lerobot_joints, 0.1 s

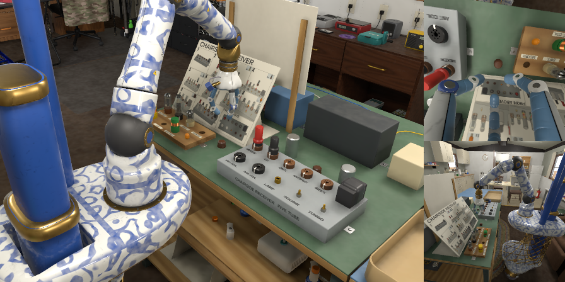R joints -28 28 -15 100 8 55 -57, 497 143 938, -1 -2 -100, 40 92 -2, 41, tips 0 -29 146, 25 15 147, -25 14 147. Torso joints 507. Base. Camera -355 -711 1528, 59 63 -51, 74 -67 3
{"j1.pos": -28.3, "j2.pos": 27.7, "j3.pos": -15.1, "j4.pos": 99.7, "j5.pos": 8.2, "j6.pos": 54.6, "j7.pos": -56.7, "grip.pos": 29, "thumb_x.pos": 0.0, "thumb_y.pos": -28.5, "thumb_z.pos": 146.3, "index_x.pos": 24.6, "index_y.pos": 14.5, "index_z.pos": 146.8, "middle_x.pos": -24.5, "middle_y.pos": 14.2, "middle_z.pos": 146.7, "t1.pos": 506.5, "forward.pos": 0.0, "left.pos": 0.0, "turn_left.pos": 0.0}

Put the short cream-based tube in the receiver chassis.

{"j1.pos": -32.9, "j2.pos": 29.9, "j3.pos": -13.6, "j4.pos": 97.0, "j5.pos": 8.6, "j6.pos": 54.6, "j7.pos": -53.3, "grip.pos": 29, "thumb_x.pos": 0.0, "thumb_y.pos": -28.6, "thumb_z.pos": 146.2, "index_x.pos": 25.1, "index_y.pos": 14.7, "index_z.pos": 146.3, "middle_x.pos": -24.4, "middle_y.pos": 14.0, "middle_z.pos": 146.3, "t1.pos": 506.3, "forward.pos": 0.1, "left.pos": -0.1, "turn_left.pos": 0.0}
